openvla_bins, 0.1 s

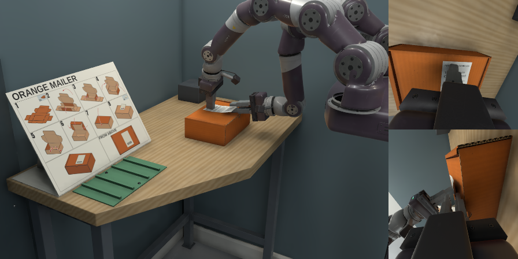R 146 -81 1463, -86 0 51, 17 94 29, 13. L 61 -90 1490, -1 77 64, 50 -55 67, 0. Base. Camera 582, 1 -92 -39

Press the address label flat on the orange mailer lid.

128 128 128 128 128 128 30 128 128 128 128 128 128 0 128 128 128
